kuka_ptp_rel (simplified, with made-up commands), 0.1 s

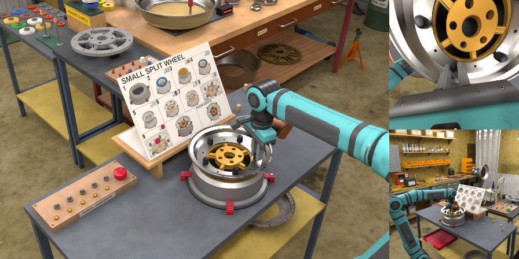R joints -9 -20 117 0 83 102, 443 63 104, 0 0 -100, 100 -4 0, 17. Base. Camera -378 736 986, 70 -38 -60, -46 -89 2

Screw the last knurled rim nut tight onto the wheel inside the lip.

PTP_REL {A1 -0.03, A2 0.01, A3 -0.01, A4 0.01, A5 0.03, A6 3.02}
GRIP(9.2)
